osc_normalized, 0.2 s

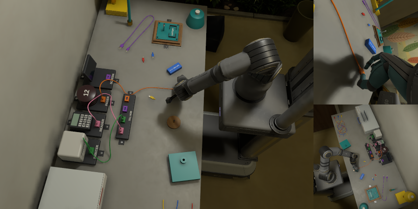R 336 9 9, -33 -9 -94, 28 -96 0, 9, tips 15 24 90, 16 53 92, 5 38 53. Base. Camera 437 622 1047, 2 -44 -90, -99 -12 4

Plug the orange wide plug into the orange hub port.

[0.096, -0.017, 0.158, 0.022, -0.049, 0.140, 0.71, 0.000, 0.000, 0.000, 0.000, 0.008, 0.002, 0.000, -0.002, 0.013, 0.000, 0.000, 0.000]
